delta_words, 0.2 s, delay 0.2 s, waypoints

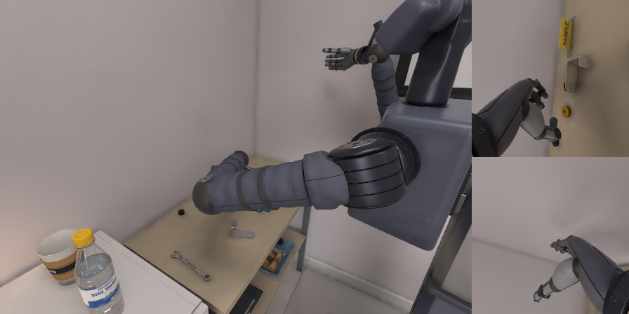R 395 -9 1093, -87 -6 50, 47 26 84, 96, tips 15 -12 123, 21 106 124, 4 106 125, -13 107 122, -28 104 102. L -97 521 874, -49 87 -7, 21 5 -98, 29, tips 16 -17 107, 16 -77 108, 6 -44 74, -9 -40 66, -21 -39 59. Base. Camera 603, -1 39 92, 100 1 0

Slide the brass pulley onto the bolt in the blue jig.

R right 0 L left 52 down 26 away 4 tipaway 0 close 1t499500499i500501500m500500500l499500500 B500500499
